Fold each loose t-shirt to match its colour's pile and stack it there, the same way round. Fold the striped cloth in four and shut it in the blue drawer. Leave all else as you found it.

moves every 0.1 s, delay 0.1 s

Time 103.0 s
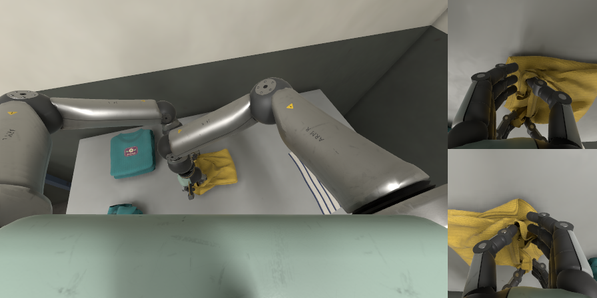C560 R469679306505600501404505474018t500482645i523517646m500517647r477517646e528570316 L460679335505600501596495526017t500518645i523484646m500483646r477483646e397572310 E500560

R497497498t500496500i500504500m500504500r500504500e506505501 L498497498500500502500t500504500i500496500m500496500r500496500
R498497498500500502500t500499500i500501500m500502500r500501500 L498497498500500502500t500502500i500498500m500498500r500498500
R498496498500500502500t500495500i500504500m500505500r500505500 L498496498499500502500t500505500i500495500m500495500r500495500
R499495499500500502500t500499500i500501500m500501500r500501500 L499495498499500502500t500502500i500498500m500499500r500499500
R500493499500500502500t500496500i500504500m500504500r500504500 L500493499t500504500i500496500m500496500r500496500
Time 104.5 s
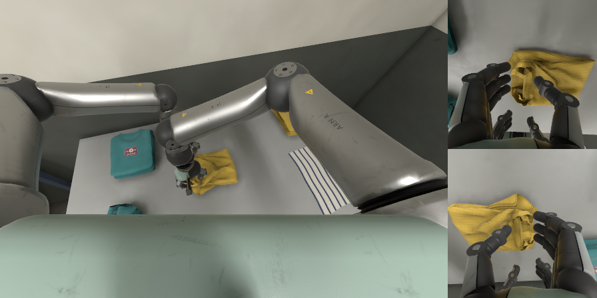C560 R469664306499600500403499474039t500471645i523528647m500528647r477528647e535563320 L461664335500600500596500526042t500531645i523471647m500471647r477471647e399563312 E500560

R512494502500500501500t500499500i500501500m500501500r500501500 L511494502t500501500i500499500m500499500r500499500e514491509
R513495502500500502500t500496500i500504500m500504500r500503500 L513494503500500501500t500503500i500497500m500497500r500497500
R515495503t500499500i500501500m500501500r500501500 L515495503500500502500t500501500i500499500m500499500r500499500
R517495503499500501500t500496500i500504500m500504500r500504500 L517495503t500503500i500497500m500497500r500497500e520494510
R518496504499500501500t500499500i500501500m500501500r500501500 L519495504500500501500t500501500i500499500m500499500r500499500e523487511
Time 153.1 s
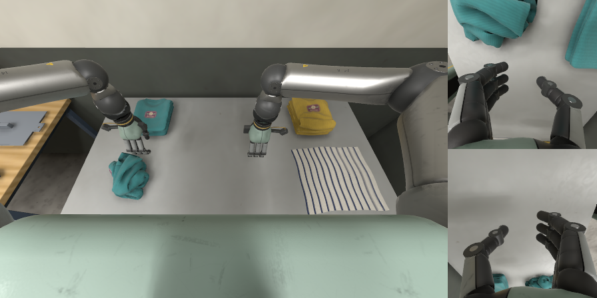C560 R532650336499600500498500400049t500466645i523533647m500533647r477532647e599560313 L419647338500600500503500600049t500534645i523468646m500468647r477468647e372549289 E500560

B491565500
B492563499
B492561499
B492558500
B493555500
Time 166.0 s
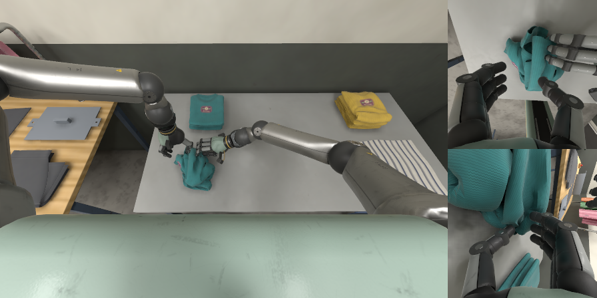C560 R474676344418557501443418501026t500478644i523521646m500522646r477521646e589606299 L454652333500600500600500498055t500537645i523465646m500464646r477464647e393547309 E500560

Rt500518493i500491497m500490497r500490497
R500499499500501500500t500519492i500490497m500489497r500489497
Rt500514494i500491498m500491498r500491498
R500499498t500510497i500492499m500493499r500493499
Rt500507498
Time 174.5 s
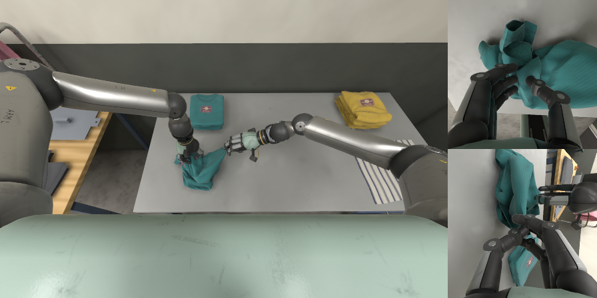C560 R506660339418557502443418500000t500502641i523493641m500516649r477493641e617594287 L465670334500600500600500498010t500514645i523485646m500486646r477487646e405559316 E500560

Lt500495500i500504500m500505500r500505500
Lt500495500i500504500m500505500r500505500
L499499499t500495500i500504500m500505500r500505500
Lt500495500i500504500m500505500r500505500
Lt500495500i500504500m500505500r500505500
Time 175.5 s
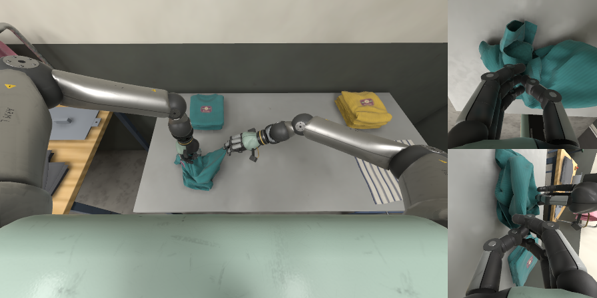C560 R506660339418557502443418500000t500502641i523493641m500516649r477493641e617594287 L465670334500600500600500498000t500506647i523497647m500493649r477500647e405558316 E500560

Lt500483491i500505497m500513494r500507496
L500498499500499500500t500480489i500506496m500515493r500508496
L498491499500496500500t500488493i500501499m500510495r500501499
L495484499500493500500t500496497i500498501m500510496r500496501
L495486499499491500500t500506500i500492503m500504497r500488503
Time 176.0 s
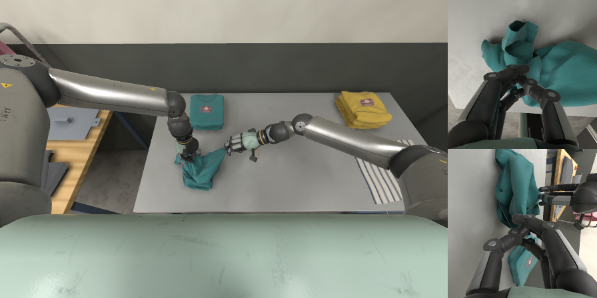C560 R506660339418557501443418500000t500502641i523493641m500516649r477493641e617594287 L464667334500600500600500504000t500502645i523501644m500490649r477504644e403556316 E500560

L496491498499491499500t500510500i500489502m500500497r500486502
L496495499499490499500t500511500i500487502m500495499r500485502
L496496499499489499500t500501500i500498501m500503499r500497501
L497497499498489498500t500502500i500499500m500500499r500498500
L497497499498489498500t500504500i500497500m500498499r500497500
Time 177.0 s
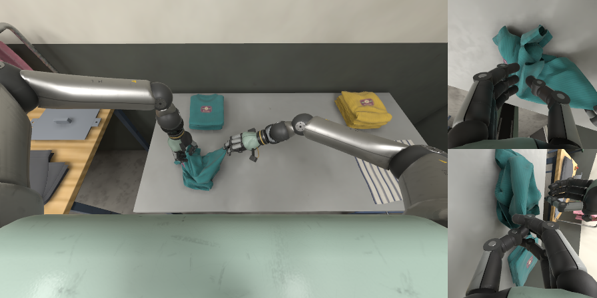C560 R506660339418557502443418500000t500502641i523493641m500516649r477493641e617594287 L461662334507600496589496546013t500516645i523485647m500485646r477485646e395557311 E500560

L497497499498486498500t500501500i500499500m500499500r500499500
L497497499498486498500t500503500i500498500m500498500r500498500
L497497499498485498500i500498500m500498500r500498500
L497498499498484498500t500503500i500497500r500497500
L497498499498484498500t500501500
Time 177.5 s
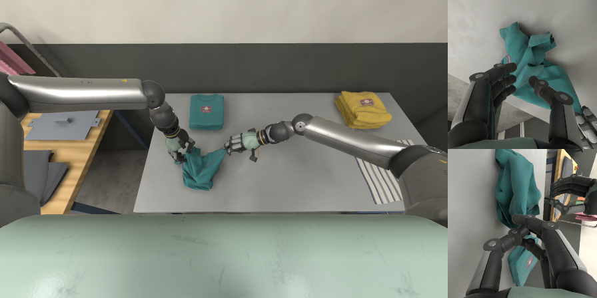C560 R506660339418557502443418500000t500502641i523493641m500516649r477493641e617594287 L459661334512599494572495569022t500521645i523481647m500481646r477481647e390559308 E500560

L497498499498484498500t500501500m500499500
L498498499498484498500t500501500i500499500m500499500r500499500
L498498499498483498500m500499500
L498498499498483497500t500501500i500499500m500499500r500499500
L497498499498483497500t500501500m500499500
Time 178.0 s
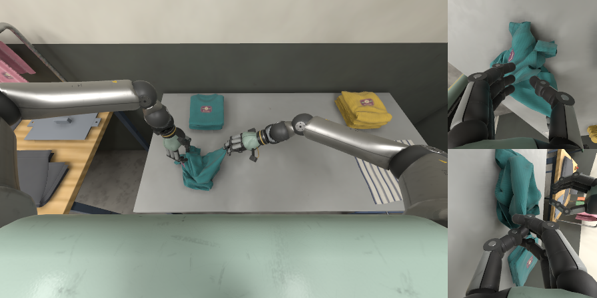C560 R506660339418557502443418500000t500502641i523493641m500516649r477493641e617594287 L458660334518598495547496588024t500522645i523479647m500480646r477479647e385561304 E500560

L497498499498483498500t500501500i500499500m500499500r500499500e493500494
Re499498503 L497499499498483498500t500501500
L498499499498482497500t500501500m500499500r500499500
R500499499 L498499498498482497500
L497500498497483497500
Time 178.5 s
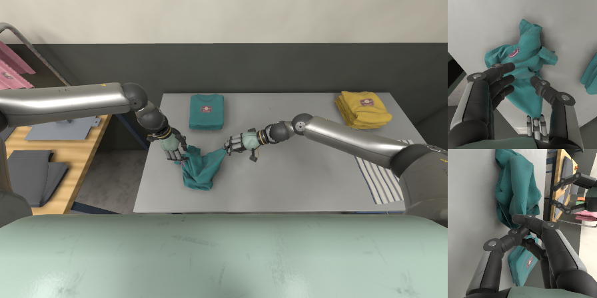C560 R506660339418558501442418500000t500502641i523493641m500516649r477493641e617593288 L457660334524597498514499599027t500523645i523479647m500478647r477478647e381562299 E500560

L496500499496483497500
L496499500494484497500
L497499499493484496500
L497500499492484495500
L497501499492485495500
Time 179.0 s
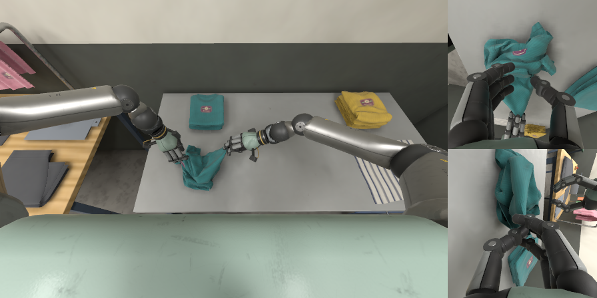C560 R506660339418557502442418500000t500502641i523493641m500516649r477493641e617593288 L455660334532595495483511598027t500523645i523479647m500478647r477478647e377564295 E500560

L496501499492485495500
L496501499492485495500
L496501499492485495500
L496501499492485495500
L496501499492485496500
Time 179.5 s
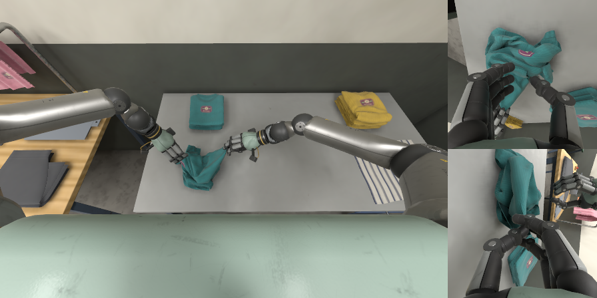C560 R506660339418558502442418500000t500502641i523493641m500516649r477493641e617593288 L453661334543590491458528586027t500523645i523479647m500478647r477478647e374567291 E500560

L497502499492486496500
L497502499493486495500
L497502498493486495500
L497502499493486496500e497501496
L497503499493487496500
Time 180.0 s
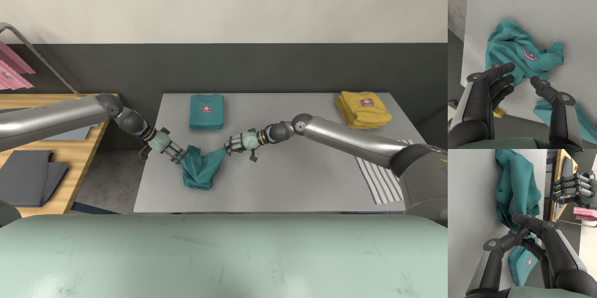C560 R506660339418558502442418500000t500502641i523493641m500516649r477493641e617593288 L452662334552585491440544567027t500523645i523479647m500478647r477478647e371569287 E500560

L498502499493487496500
L498503498493487496500
L498503498494488496500
L498503498494488496500
L499502499494488496500
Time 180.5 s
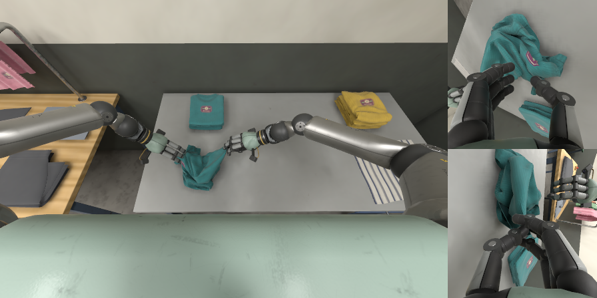C560 R506660339418558502442418500000t500502641i523493641m500516649r477493641e617593288 L451664333560580494430556545027t500523645i523479647m500478647r477478647e369571282 E500560

L499503498494489496500
L499503498494489497500
L500502499495490497500
L500502499495490497500
L500503498494491497500
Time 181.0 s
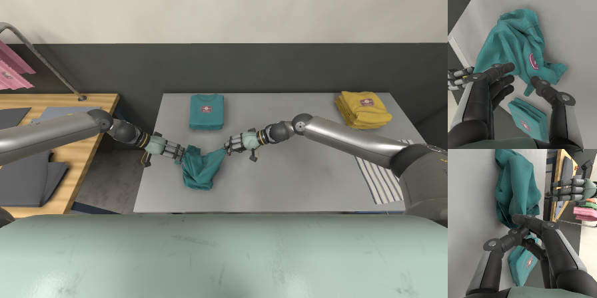C560 R506660339418558502442418500000t500502641i523493641m500516649r477493641e617593288 L450666333566575498427564523027t500523645i523479647m500478647r477478647e367573278 E500560

L500504498494492497500
L502505499494492497500
L503506499494493497500
L503506498494493497500
L503506498495494498500
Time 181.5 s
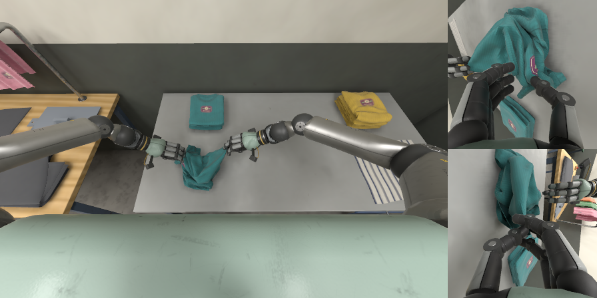C560 R506660339418558502442418500000t500502641i523493641m500516649r477493641e617593288 L451669333570571499429570505027t500523645i523479647m500478647r477478647e367576277 E500560

L502503499497497499500
hold
hold
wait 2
L502499499
hold
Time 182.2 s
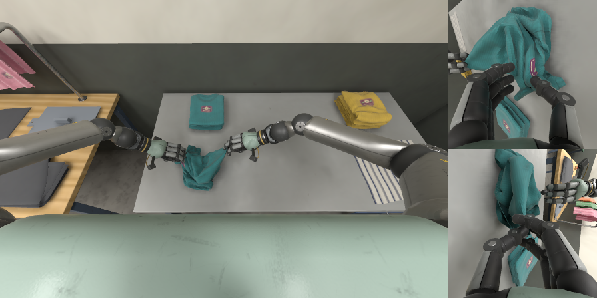C560 R506660339418558502442418500000t500502641i523493641m500516649r477493641e617593288 L452670333571571499429571501027t500523645i523479647m500478647r477478647e368577278 E500560

hold
hold
hold
L501497499501500502500t500501500i500499500
L502496499501500504500
L503496499500500505500
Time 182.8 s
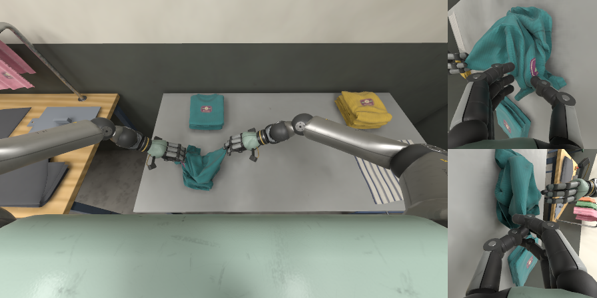C560 R506660339418558502442418500000t500502641i523493641m500516649r477493641e617593288 L452669333569573499427569501028t500524645i523478647m500478647r477478647e368576278 E500560

L504495499500500506500i500499500m500499500r500499500
L505495499500500507500
L505495499500500507500t500501500m500499500r500499500
L505496499500500507500
L505496499500500508500i500499500m500499500r500499500
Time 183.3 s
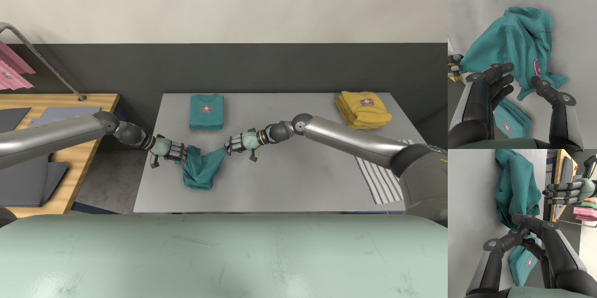C560 R506660339418558502442418500000t500502641i523493641m500516649r477493641e617593288 L454667333559580499420559501029t500525645i523477647m500477647r477477647e369575281 E500560

L505496499500500509500
L505495499500500509500t500501500m500499500r500499500
L506495499500500509500
L506496499501500509500t500501500i500499500m500499500r500499500
L506497499501500510500
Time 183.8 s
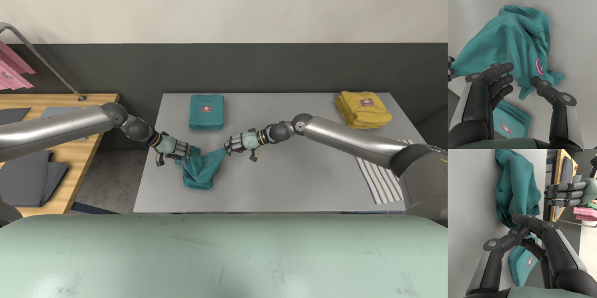C560 R506660339418558502442418500000t500502641i523493641m500516649r477493641e617593288 L456666333545589500411545501032t500525645i523476647m500476647r477476647e372574286 E500560

L506498498500500510500t500501500m500499500r500499500e513496519
L507497499500500510500
L506498499500500510500
L506499498500500510500
L507499499500500510500t500501500i500499500m500499500
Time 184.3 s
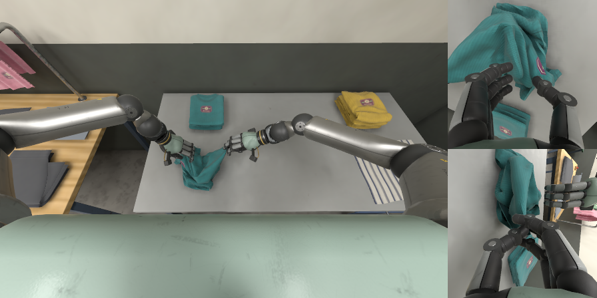C560 R506660339418558502442418500000t500502641i523493641m500516649r477493641e617593288 L459665333528596500404528501033t500526645i523475647m500475647r477475647e379572295 E500560

L507499499500500510500
L507500498500500510500
L507500498500500510500
L507500499500500510500r500499500
L507501499500500510500e527496521
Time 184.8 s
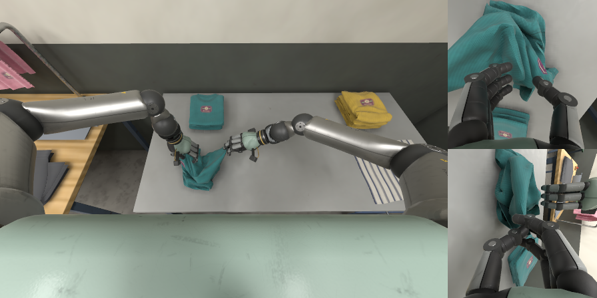C560 R506660339418558502442418500000t500502641i523493641m500516649r477493641e617593288 L462666332510600500400510501035t500527645i523475647m500474647r477475647e391572306 E500560

L506502499500500509500e526494519
L505501498500500508500e525493517
L504501499500500508500e525492516
L504501499500500508500e526493515
L503502499500500507500e525494513
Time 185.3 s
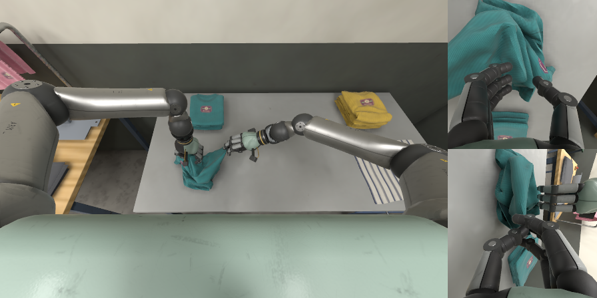C560 R506660339418557502443418500000t500502641i523493641m500516649r477493641e617593288 L465667332494600500400494501035t500527645i523475647m500474647r477474647e404568315 E500560

L502506499500500506500
L502510499500500505500e522499509
L502514498500500505500e522497509
L501514499501501504500e522497508
L500509499501500503500e514498505
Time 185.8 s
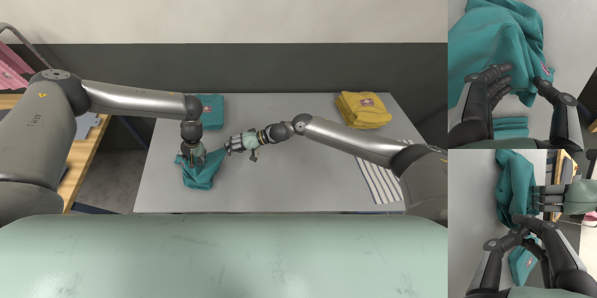C560 R506660339418557501443418500000t500502641i523493641m500516649r477493641e617593287 L466673332483599501401483502035t500527645i523475647m500474647r477474647e415566319 E500560

L500502499500500501500
hold
L499499499
hold
hold
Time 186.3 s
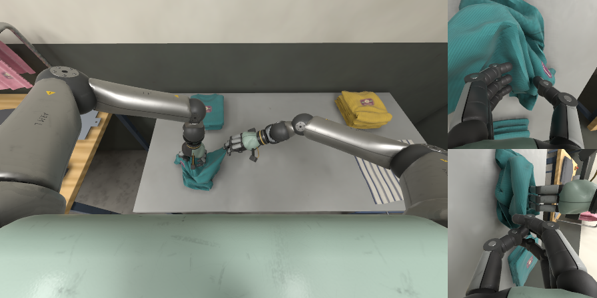C560 R506660339418557502443418500000t500502641i523493641m500516649r477493641e617593287 L466674332482598501402482502035t500527645i523475647m500474647r477474647e417566320 E500560

L499500499
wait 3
L499499499t500498500i500502500m500502500r500502500
L498499499t500497500e501495501
L498499499t500497499e501495501
L498499499t500490497i500505499m500505499r500505499e499498500
Lt500483494i500509497m500509497r500509497e500500500
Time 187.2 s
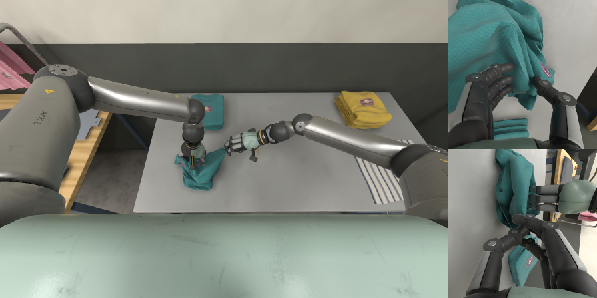C560 R506660339418557502443418500000t500502641i523493641m500516649r477493641e617593288 L465674332483598501402483502030t500524645i523476647m500476647r477476647e416565320 E500560

L498499499t500484494i500510497m500509497r500509497
Lt500503502i500501501m500500501r500500501
L498500499t500505504i500501502m500500502r500501502
Lt500505504i500501502m500501502
L498499499t500499502i500504501m500504501r500504501
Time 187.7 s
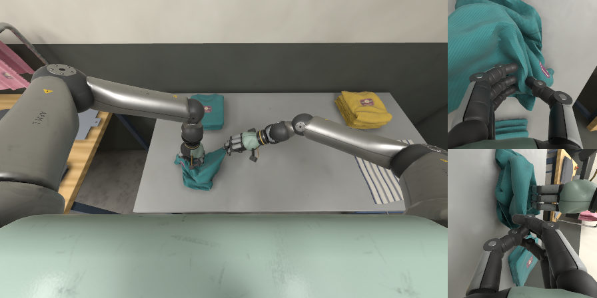C560 R506660339418557502443418500000t500502641i523493641m500516649r477493641e617593287 L464674332482598501402482502017t500517644i523483646m500482646r477482646e416565320 E500560

L498499499t500497501i500504500m500505500r500505500
L498499499t500493498i500504499m500504499r500504499
L498499499t500484493i500509497m500509497r500509497
L498499499t500478489i500513495m500512495r500512495
L498500499t500481490m500511496r500511496
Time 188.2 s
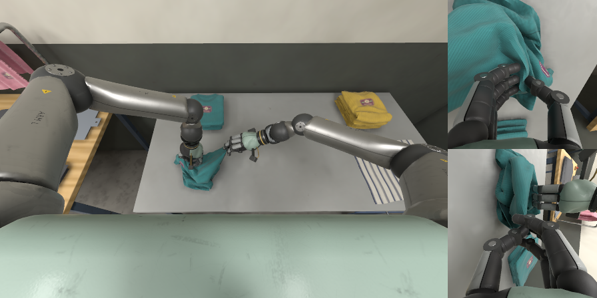C560 R506660339418557501443418500000t500502641i523493641m500516649r477493641e617593287 L463674332483598501402483502001t500508642i523491645m500489646r477490645e415564320 E500560

L498500499i500508497m500512496
Lr500506498
L499499499t500487493i500504499m500515494
hold
Lm500516494
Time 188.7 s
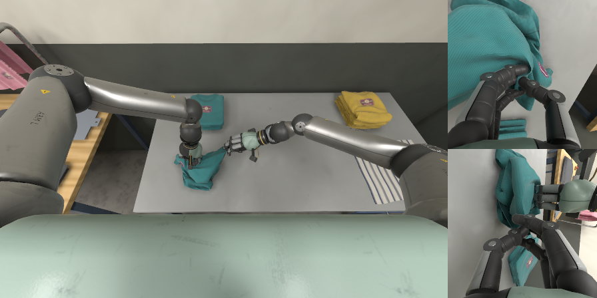C560 R506660339418557502443418500000t500502641i523493641m500516649r477493641e617593287 L463674332483598501402483502000t500501640i523500643m500485647r477501642e415565320 E500560

Li500503499m500517494r500502500
hold
Lt500488494
Li500503499
Lm500518493
Lt500488493i500504499m500519493r500501500
Lr500502500
Lt500487493
Li500504498m500520492
hold
Lt500487492m500521492r500501499
Li500504498
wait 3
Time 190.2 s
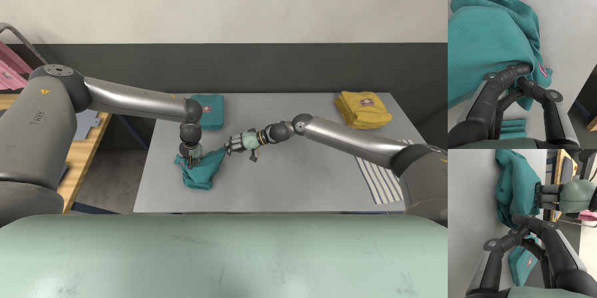C560 R506660339418557502443418500000t500502641i523493641m500516649r477493641e617593287 L463674332483598501402483502000t500500640i523503643m500484649r477504641e415564320 E500560

hold
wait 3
L499499499500500499500
R501496499 L499496499500499497500
R501492498 L498492499500499495500
R501489498 L497489500500500493500
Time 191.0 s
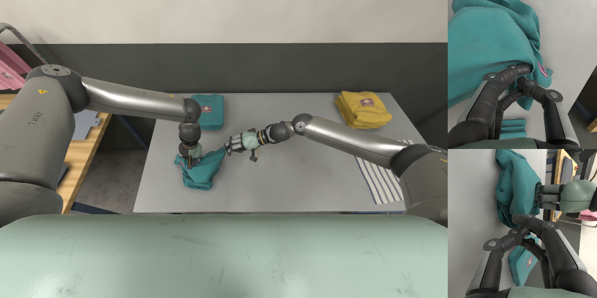C560 R506659339418557502443418500000t500502641i523493641m500516649r477493641e618592287 L463673332485599500401485501000t500500640i523503643m500484649r477504641e411564318 E500560

R502488498 L497488500500501492500
R503487499 L497487500500500492500
R503487499499500500500 L497485500500500491500
R503486499 L496484501500500490500
R502485498 L497483501500500489500
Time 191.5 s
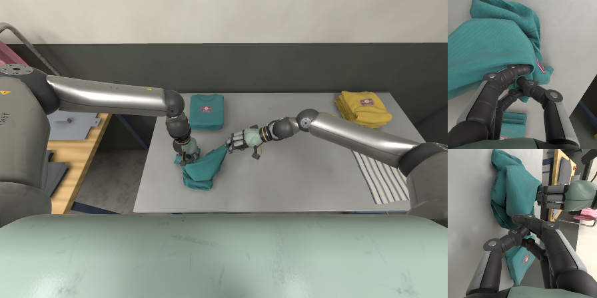C560 R507653338418558501442418501000t500502641i523493641m500516649r477493641e620590287 L462666333501600500400501501000t500499640i523503643m500484649r477504641e397560312 E500560

R502484498 L497481501499500489500
R503483499 L497480501499500489500
R503483499500500501500 L498479502500500488500
R503483499 L498479501500500488500e477493481
R502482499 L498478502500500488500
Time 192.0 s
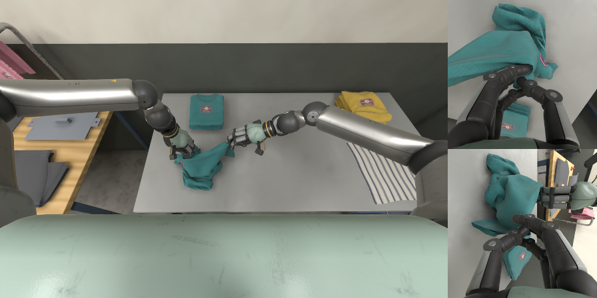C560 R509644338418557501443418501000t500502641i523493641m500516649r477493641e623586286 L461655334522598499402522501000t500499640i523503643m500484649r477504641e383557302 E500560

R502482500 L498477502500500488500
R503483500 L498476502500500487500
R503483500 L498476503500500488500
R502483500 L498476503500500488500
R502483499 L499476504500500488500m500522491
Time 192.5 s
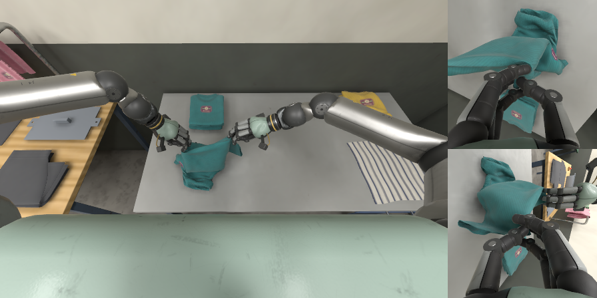C560 R510635339418557501443418501000t500502641i523493641m500516649r477493641e625582286 L461642336543590499410543501000t500498640i523505642m500484649r477504641e372555291 E500560

R502483499e502490503 L499477503500500489500
R502484500 L500478504500500489500
R502485500 L499479503500500490500
R502487500 L499479503500500491500
R502488500 L500480503500500491500
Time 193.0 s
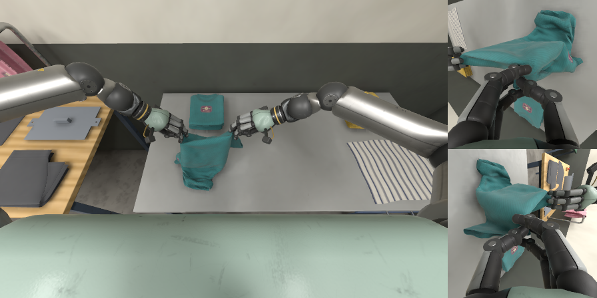C560 R511627339418557501443418501000t500502641i523493641m500516649r477493641e626578286 L461630338561580499420561501000t500498640i523505641m500484649r477504641e367554283 E500560

R502488500 L500481503500500492500
R501489500 L500483503500500493500
R500491500 L500486502500500494500e498495497
R500494500 L500491501500500496500e499496499
hold
